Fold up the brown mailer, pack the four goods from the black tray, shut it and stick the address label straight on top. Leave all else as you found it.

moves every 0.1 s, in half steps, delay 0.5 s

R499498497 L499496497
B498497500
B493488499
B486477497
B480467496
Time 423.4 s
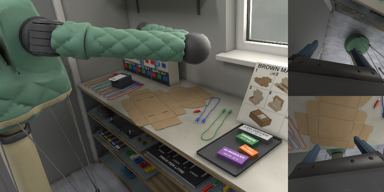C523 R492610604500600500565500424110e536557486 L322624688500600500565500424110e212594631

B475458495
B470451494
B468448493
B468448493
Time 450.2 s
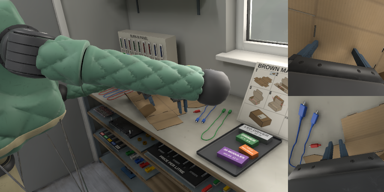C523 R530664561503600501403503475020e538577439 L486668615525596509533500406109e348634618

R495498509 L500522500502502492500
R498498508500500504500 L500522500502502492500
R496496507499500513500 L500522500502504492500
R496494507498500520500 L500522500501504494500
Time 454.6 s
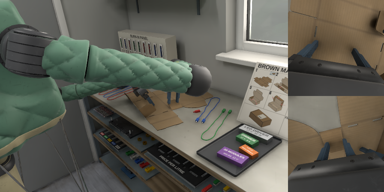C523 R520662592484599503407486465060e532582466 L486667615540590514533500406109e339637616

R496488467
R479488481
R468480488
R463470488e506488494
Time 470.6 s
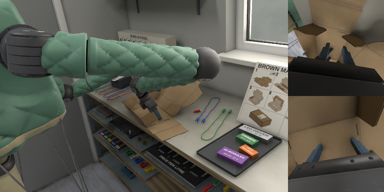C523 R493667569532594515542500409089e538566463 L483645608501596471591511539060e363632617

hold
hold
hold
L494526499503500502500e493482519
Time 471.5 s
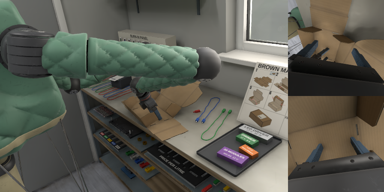C523 R493667569532594515542500409089e538566464 L486642613494597476591515538110e368624624

L451500476e466472531
L454502476e471486518
L463506481e476500505
L471508486499500502490
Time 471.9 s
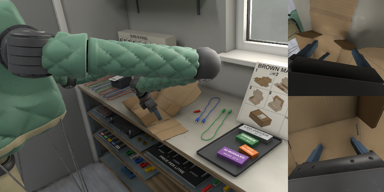C523 R493667569532594515542500409089e538566463 L481647611494597479591514539110e360616633

L483512490504498498500
L494512494507498492468
L501514498508498493500
L504512500508498493471
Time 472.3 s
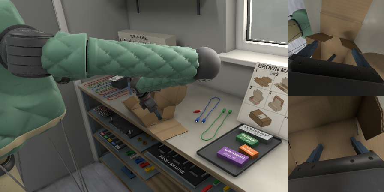C523 R493667569532594515542500409089e538566463 L472647607494597478591514539110e352612638

L508514498508498493500
L508514498508500493495
L506516497507500495500
L503518495506498497500
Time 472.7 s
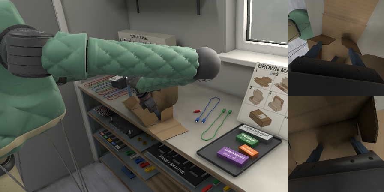C523 R493667569532594515542500409089e538566463 L470650606499598483591508541078e348613638

L503524495
L500528496
L500528496
hold
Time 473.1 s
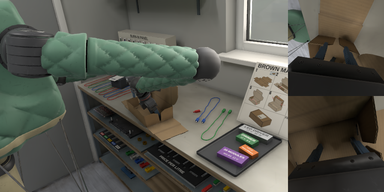C523 R493667569532594515542500409089e538566464 L471651607504599489591501542051e347614638

hold
R493476489502514508460
R488432481503528515460
R494410475507542520460
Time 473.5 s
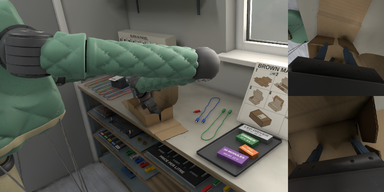C523 R493667569532594515542500409089e538566464 L472651607505599491590499543049e347614637

R499420462512552523460
R506440455514556524472e511496421
R511454453515558525500
R517466452514558524500
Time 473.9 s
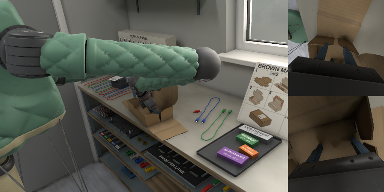C523 R492662567529595513533503406086e539565461 L472651607505599491590499543048e347614638

R520478449514556524500
R524490447513556526500
R527500442511558525500
R527508442508556526500
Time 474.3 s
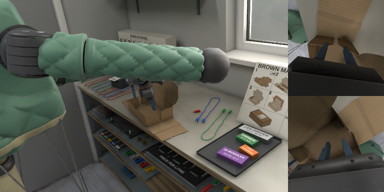C523 R493648559517598513492515401036e542563444 L472651607506599491590499543049e347614638

R527512446510556527500e485510410
R523524456511554529500
R516540468510550531500
R507560492512544530500
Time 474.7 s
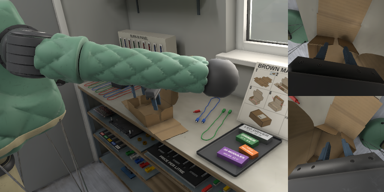C523 R498645547505598517449518416036e541567423 L472651607505599491590499543049e347614638

R492566521516532528496
R478550550515516518500
R467528569509506508507e499538557
R464510574503500499500e505528579
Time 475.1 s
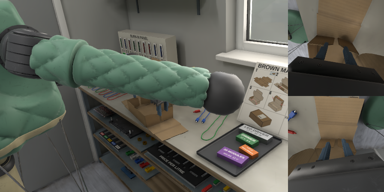C523 R503651537492596525417507444036e537570405 L472651607505599491590499543049e347614638

R467506569496500495540e506524585
R470506563493500496540
R476502558493500496540
R486500548495500497530
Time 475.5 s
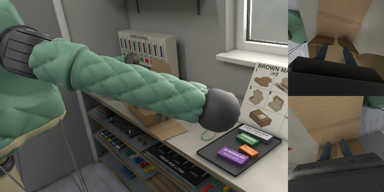C523 R500662546483592536409499458036e534580408 L472651607505599491590499543049e347614638

R494498534
R497498517
R495498504
R482498492
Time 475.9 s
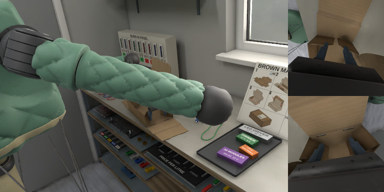C523 R494663560485594532409500458099e535584424 L472651607505599491590499543049e347614638

R470498485
R486498487498498499500
R509496484496498500490
R531492455494498499490
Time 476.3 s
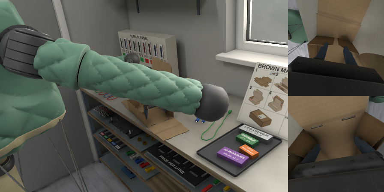C523 R492663565486594531409500458109e535585429 L472651607506599491590499543049e347614638

R544490424491500495490e510464443
R548492405488500493460
R546492404483500493460
R544496405480500491460
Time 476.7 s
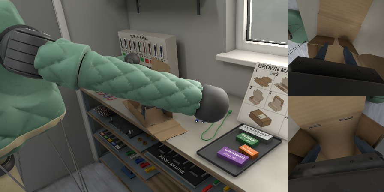C523 R491663562486594530409500458109e535585428 L472651607505599491590499543049e347614638

R543496402478500490460
R542502404480504491464e499470446
R542508404482508492500e496472444
R542510404484510491500e491476444
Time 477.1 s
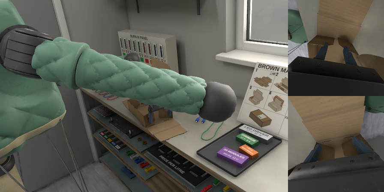C523 R500661544490597522409500458083e536577414 L472651607505599491590499543049e347614638

R539510414486508492500
R523506444490504494500
R507500481
hold
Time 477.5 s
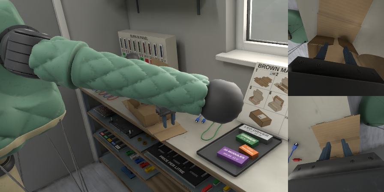C523 R510662523497600508408501461025e535571401 L472651607505599491590499543049e347614638

hold
hold
hold
hold
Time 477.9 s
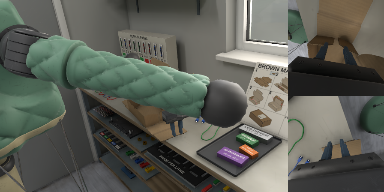C523 R516664511502600501407502464025e534568393 L472651607505599491590499543049e347614638

hold
R496498502
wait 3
R489514498500504500500
R482530499
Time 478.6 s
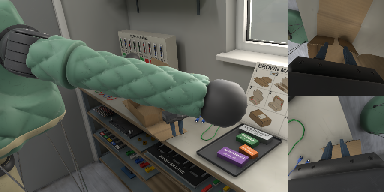C523 R516664511502600501407502464025e534568393 L472651607505599491590499543049e347614638

R484526500500504500500
R493512505
R495504509
R494500510
R495498509
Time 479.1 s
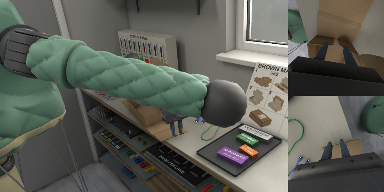C523 R514666511502600501406502465025e533570394 L472651607505599491590499543049e347614638

R495498509501500503500
R495496509498500511500
R495494509494500518500
R495490509493500524500
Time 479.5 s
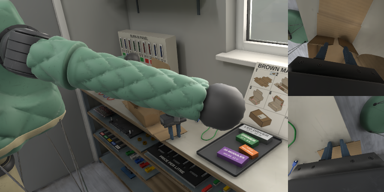C523 R513669512502600500406502466025e533571395 L472651607505599491590499543049e347614638

R495490509493502528500
R495490509492502530500
R495490509493500528500
R497490510497494517500e506500522
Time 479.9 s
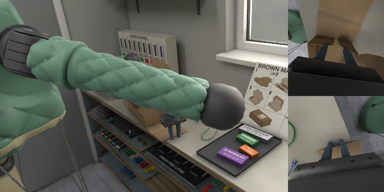C523 R513669512497600498406497466025e534571397 L472651607505599491590499543049e347614638

R497490510503488506500e505496515
R497484512517490498500
R497478512531494495500
R493476517540494495500
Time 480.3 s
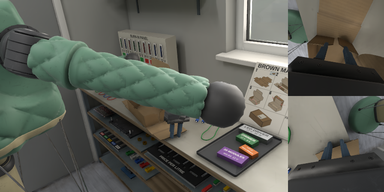C523 R512667512477597490409475467025e535571400 L472651607505599491590499543049e347614638

R490478522540494498500
R484484532539494500500
R479494541539494500500 L498528496
R472506553540492498500
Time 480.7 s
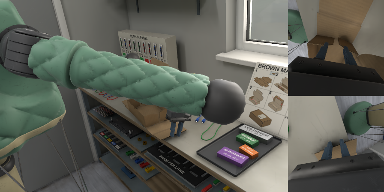C523 R513665512474596494412474459024e534569396 L472651607505599491590499543049e347614638

R472514553540488495500
R473506542536484491500
R474506533528480488500
R474504522521474484500
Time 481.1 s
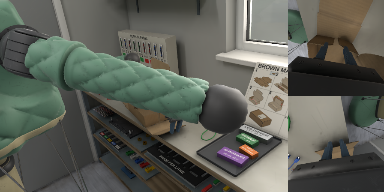C523 R512661515476595520413488451025e531569386 L472651606505599491590499543049e347614637

R471496518516470481503e503502506
R475488515512470479500
R487478511510470478509
R486478508509470477500
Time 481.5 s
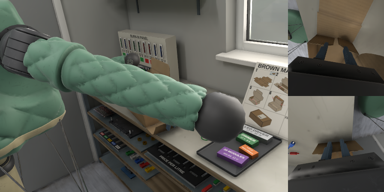C523 R509660524480588543418508444027e528571382 L472651606505599491590499543049e347614637

R487476511508470475506
R486478513507470476500
R485478514504470477507
R482480515501470478500
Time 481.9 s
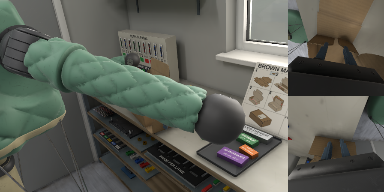C523 R505659527484586548433526431034e529571382 L472651607505599491590499543049e347614638

R483482518501466478506
R484484519500466479500e518488533
R486486520498466480500
R488486521498466483500
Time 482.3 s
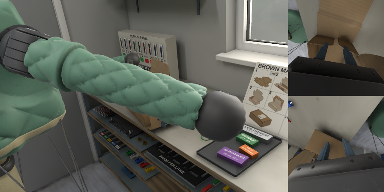C523 R503655529488586550454540421047e530570384 L472651607505599491590499543049e347614638

R488490525500466484510
R490492533504468481500
R492496542508470482504
R493498556510474478500
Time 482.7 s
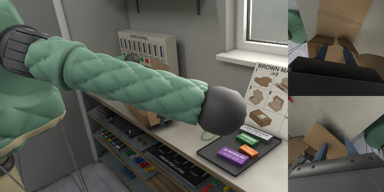C523 R500652532491587548481546413054e533568389 L472651607505599491590499543049e347614638

R496500567509478473488
R494498573504482470500
R494498570499488469485
R496502546490496469500e512510586
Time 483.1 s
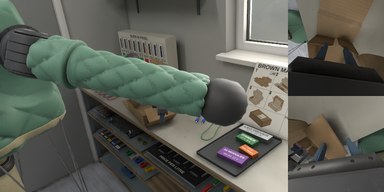C523 R499650539491587548508548413068e535568397 L472651607505599491590499543049e347614638

R503510518482504471496
R507522508479506472500
R510534506480506470495
R511544504480506467500
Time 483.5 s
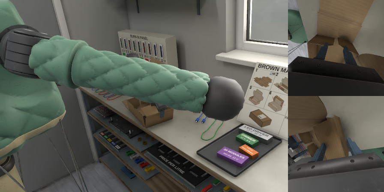C523 R498650553500586551531548418054e537572412 L472651607505599491590499543049e347614638

R511548504479504469497
R509550501479504469495
R509552501482502471500
R505536499489500482500
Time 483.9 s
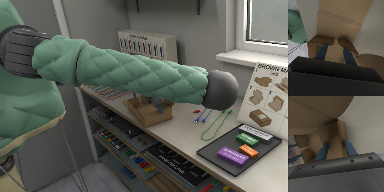C523 R498652556520590538539529412048e539573426 L472651607505599491590499543049e347614637

R503514495497500494483
R504502489
R504500489503500499490
R505498487503500499490
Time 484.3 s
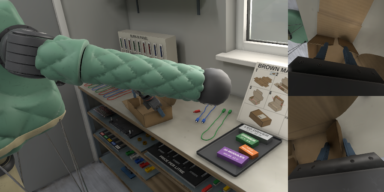C523 R501661556542588523540505409043e538578441 L472651607505599491590499543049e347614638

R506496485503500499490
R505496487501500498490
R503498490501498498490
R502498492500498500490
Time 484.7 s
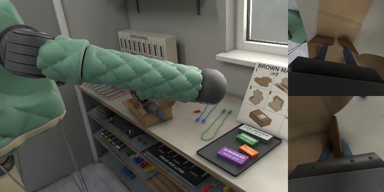C523 R501664555546587519540499408032e537578442 L472651607505599491590499543049e347614638

R500496496500500500490
R502496497500500500491
R500498500501500498493
R500498500501500498493
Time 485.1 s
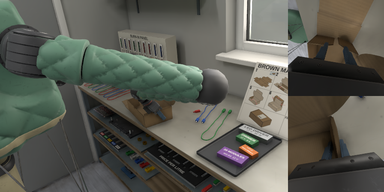C523 R502664554546587520540500408021e538578440 L472651607505599491590499543049e347614638

R500498500500500500494
R499498502500500500494
R499498502500500500494
R499496502500498500495
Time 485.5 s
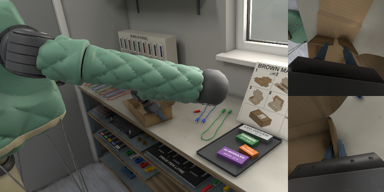C523 R502664553546587520540500408013e538577439 L472651607506599491590499543049e347614638

hold
hold
R498498503
hold
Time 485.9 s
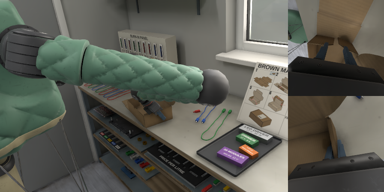C523 R503664553546586520540500408010e538577439 L472651607506599491590499543049e347614638

hold
hold
hold
hold
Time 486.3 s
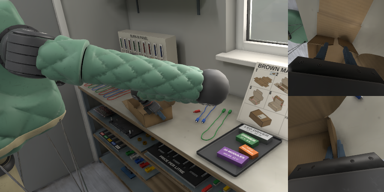C523 R503664553546586520540499408009e538577439 L472651607506599491590499543048e347614638

hold
hold
R496500502
R496512502
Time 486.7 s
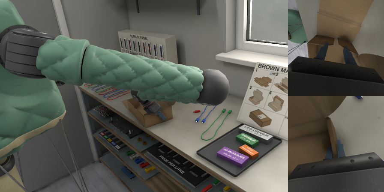C523 R503664553546586520540499408009e538577439 L472651607506599491590499543048e347614638

R496522502
R496532502
R496540502500500500508
R496542502
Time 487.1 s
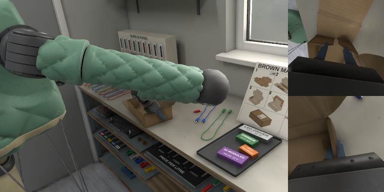C523 R503664553546586520540499408008e538577439 L472651607506599491590499543048e347614638

R498542503
R501540503
R501538503
R502538504
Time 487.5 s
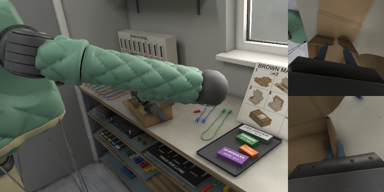C523 R503665553546586519540499408009e537578440 L472651607505599491590499543049e347614637

L497520498497502501500
L488502512491504499500
R502532504 L480488530484504495487
R502518504 L470492552477504491500
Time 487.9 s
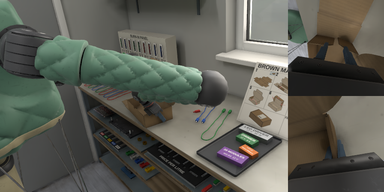C523 R502667553543588518540499408010e537578440 L472651607505599491590499543049e347614637

R502506504 L468506558474502489500
R502504504 L483542525475500488500
R502506501504500493500 L502562485477500489496e482530476
L519550444482500492500e513534470
